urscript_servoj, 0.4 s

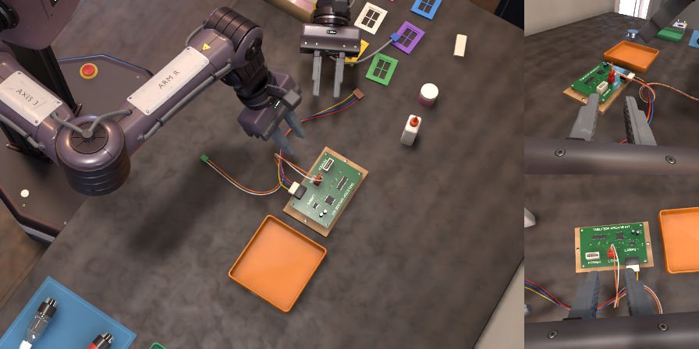R joints 98 22 -100 97 -80 -27 -5, 577 -76 145, 53 -11 -84, -20 -98 0, 27. L joints 37 37 -40 78 -50 22 -148, 593 59 98, 27 -92 -28, -96 -29 0, 27. Torso joints 676. Camera 738 -666 1561, -12 34 -93, 93 37 1
servoj([1.7065, 0.3862, -1.7429, 1.6897, -1.3941, -0.4701, -0.0786]) # right
rq_move(193) # right
servoj([0.6507, 0.6538, -0.7039, 1.3675, -0.8681, 0.3860, -2.5895]) # left
rq_move(192) # left
set_torso([0.676])

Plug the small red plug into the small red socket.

halt
